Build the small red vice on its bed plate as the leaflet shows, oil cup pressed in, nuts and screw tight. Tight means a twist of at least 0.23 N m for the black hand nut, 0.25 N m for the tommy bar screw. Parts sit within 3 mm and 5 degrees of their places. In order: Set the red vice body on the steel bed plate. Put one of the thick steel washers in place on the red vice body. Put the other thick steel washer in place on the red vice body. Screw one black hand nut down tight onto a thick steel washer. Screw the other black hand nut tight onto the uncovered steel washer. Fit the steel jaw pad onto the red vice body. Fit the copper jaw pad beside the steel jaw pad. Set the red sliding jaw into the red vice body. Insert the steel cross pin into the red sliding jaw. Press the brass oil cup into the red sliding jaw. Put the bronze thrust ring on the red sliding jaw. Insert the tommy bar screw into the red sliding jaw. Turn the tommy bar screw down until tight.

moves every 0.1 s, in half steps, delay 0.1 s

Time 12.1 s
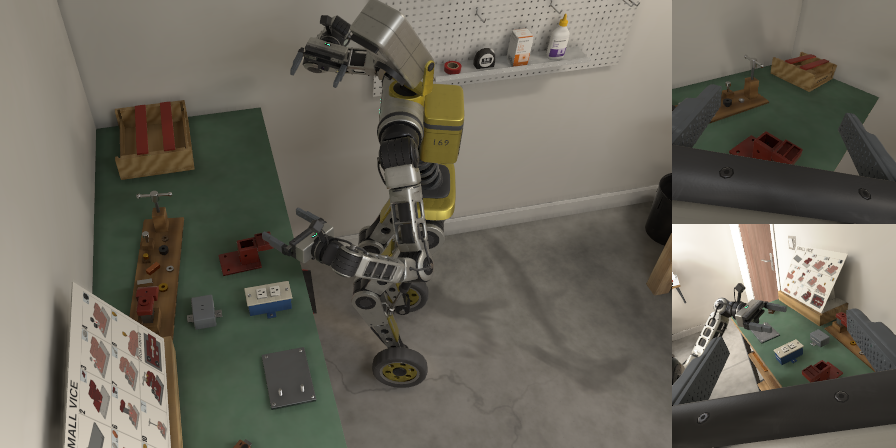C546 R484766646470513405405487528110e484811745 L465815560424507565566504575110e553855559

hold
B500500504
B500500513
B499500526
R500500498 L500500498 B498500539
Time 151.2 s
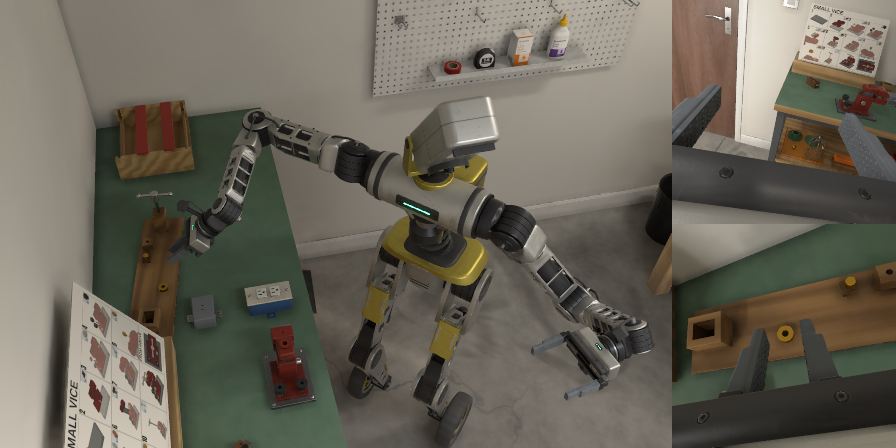C546 R388850562426566487488505599030e446801638 L611815451408507463463504593110e653855529

R423546560504504503500
R425548560504502503500
R434546552504502503500
R451540539504502503500
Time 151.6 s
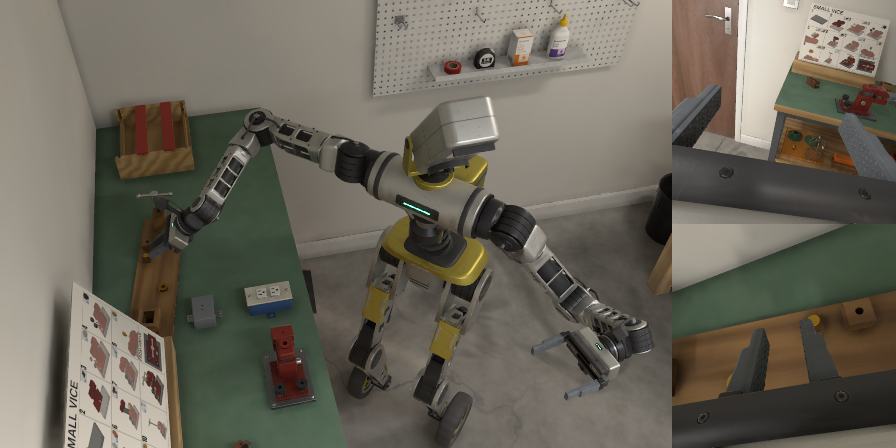C546 R370860576424565491490502599030e447801639 L611815451408507463463504593110e653855529

R471526521
R488512508
hold
hold
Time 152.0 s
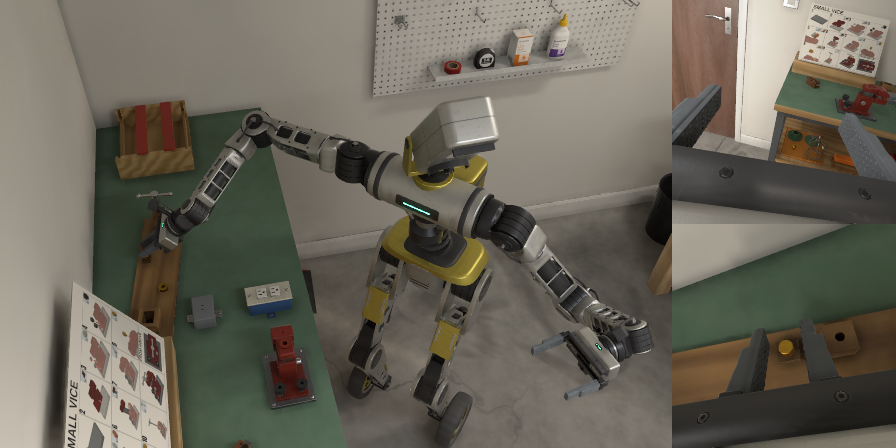C546 R363866582424564493491500600030e446801637 L611815451408507463463504593110e653855529

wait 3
R500500498
hold
R500500498
hold
hold
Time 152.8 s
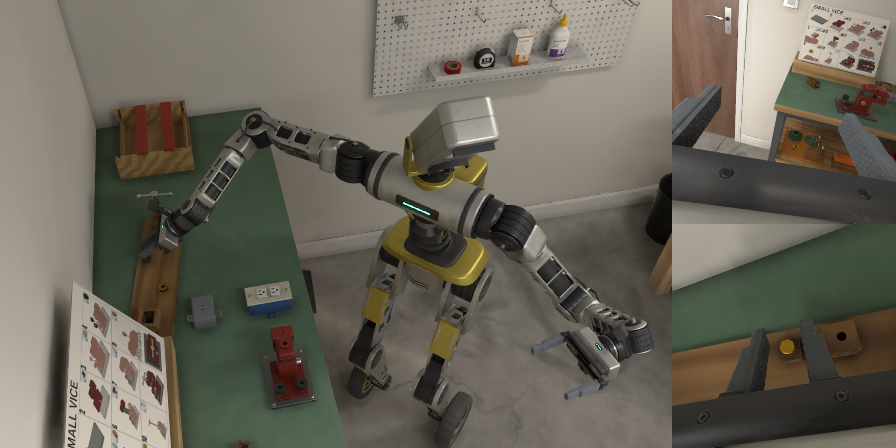C546 R363866581424564493491500600030e446801637 L611815451408507463463504593110e653855529

R500512500
R500524498
R500524498
R500520500
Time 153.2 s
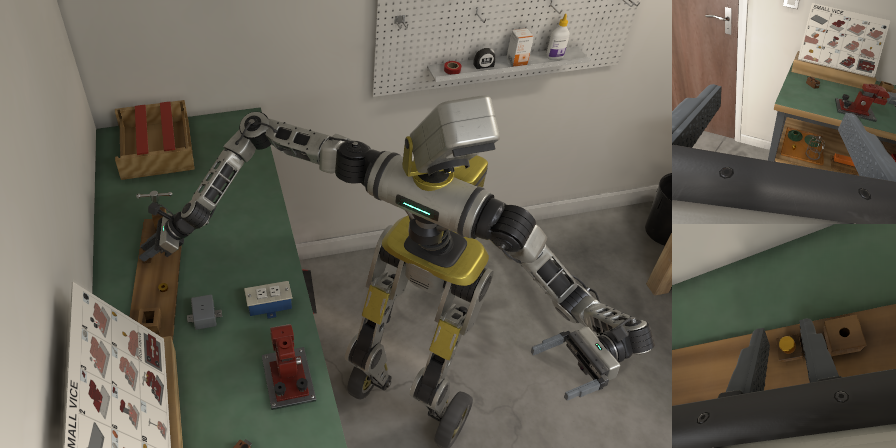C546 R363869581424564493491500600030e445801636 L611815451408507462463504593110e653855529

hold
R500504500
hold
hold
R500500500500502500470
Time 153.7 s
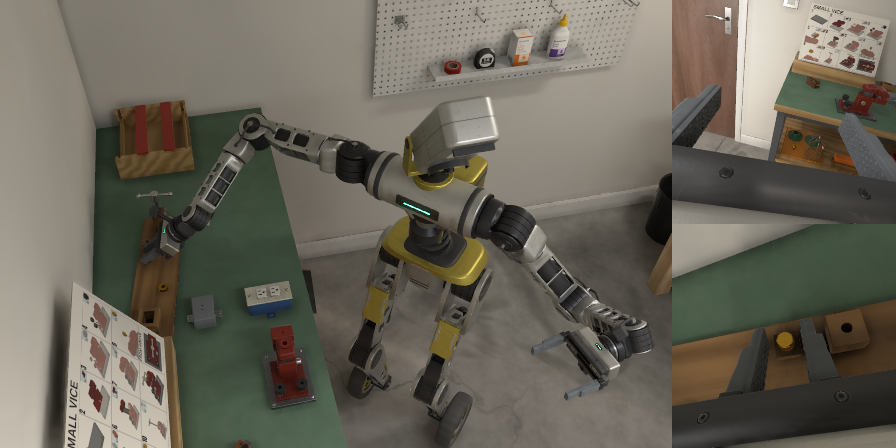C546 R363871581424564493491500600030e445801635 L611815451408507463463504593110e653855529

hold
hold
hold
R500496500
R503476495500498500500
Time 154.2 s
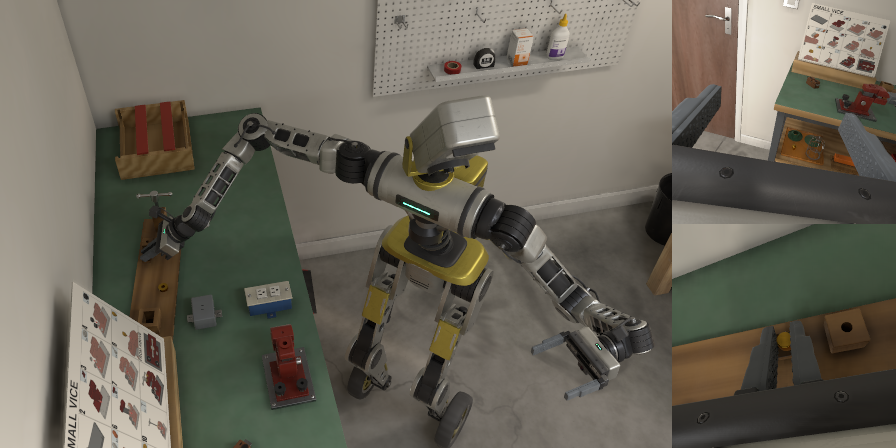C546 R363871581424564493491500600013e444801634 L611815451408507463463504593110e653855529

R507454485500496500500
R519448455500492500500
R533454429500488500500
R543462411500482500500
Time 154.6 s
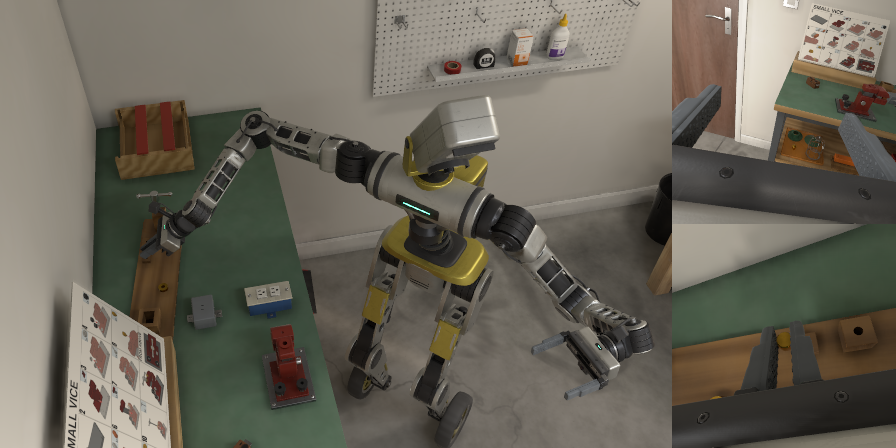C546 R366862574424564490487500599013e445801636 L611815451408507462463504593110e653855529

R550466406500480500500
R554468405500480500500
R558470406500480500500
R563474409500480500500
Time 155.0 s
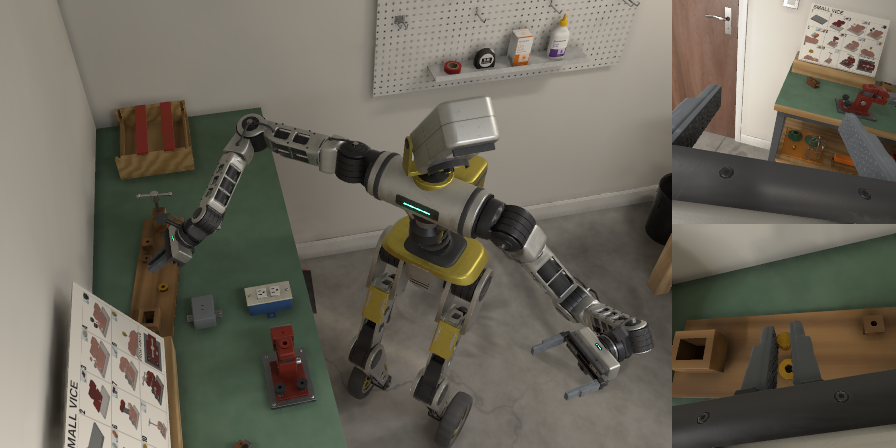C546 R379854551427564478471500596013e442799630 L611815451408507462463504593110e653855529

R569476412500480500500
R574476417500478500500e489486463
R577478420500478498500e489484463
R581478422498478500500e489484461
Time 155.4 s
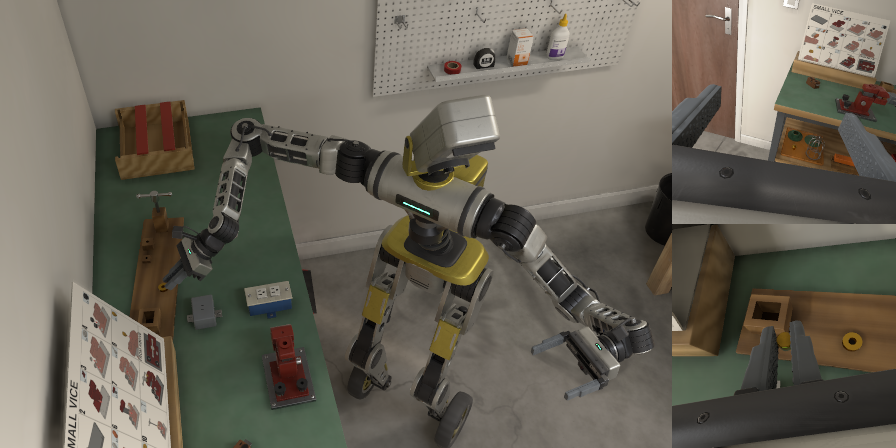C546 R393849535430564468458500591013e440798624 L611815451408507462463504593110e653855529

R586478428500478500500
R591478435500476500500
R594482439500476500500
R599484446500478500500e494486458
